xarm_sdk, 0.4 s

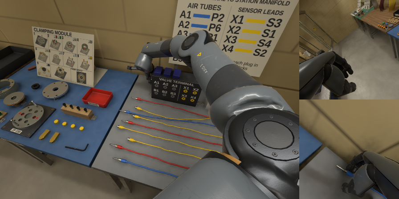R 676 -457 22, -10 -9 -99, 56 -83 2, 39, tips 17 26 124, 27 81 125, 6 82 124, -13 41 67. L 247 524 510, 0 1 -100, -68 -73 -1, 22, tips 16 -28 124, 25 -66 124, 6 -66 124, -13 -40 66. Base. Head -35 48. Camera 115 -45 615, 55 -38 -74, -57 -82 0
right.set_servo_cartesian([676.3, -456.7, 21.7, 178.8, 7.5, 33.7])
right.set_gripper_position(344)
right.move_thumb(16.6, 26.1, 123.5)
right.move_index(26.7, 81.0, 124.9)
right.move_middle(5.6, 81.9, 124.4)
right.move_ring(-13.1, 40.5, 66.7)
left.set_servo_cartesian([247.2, 523.9, 509.7, -179.3, 0.3, -43.2])
left.set_gripper_position(194)
left.move_thumb(16.3, -27.7, 123.6)
left.move_index(25.3, -66.1, 124.4)
left.move_middle(5.6, -66.2, 124.5)
left.move_ring(-13.1, -40.2, 66.3)
base.move(0.0, 0.0, 0.0)
head.move(-34.9, 48.1)

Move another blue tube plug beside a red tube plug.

right.set_servo_cartesian([676.8, -458.0, 20.8, 179.1, 6.9, 32.5])
right.set_gripper_position(243)
right.move_thumb(17.7, 34.4, 121.6)
right.move_index(25.3, 71.1, 124.7)
right.move_middle(5.6, 75.9, 123.5)
right.move_ring(-13.1, 40.5, 64.7)
left.set_servo_cartesian([247.1, 523.9, 509.7, -179.3, 0.3, -43.2])
left.set_gripper_position(196)
left.move_thumb(16.4, -27.5, 123.6)
left.move_index(24.8, -66.3, 124.5)
left.move_middle(5.6, -65.9, 124.6)
left.move_ring(-13.1, -39.9, 65.5)
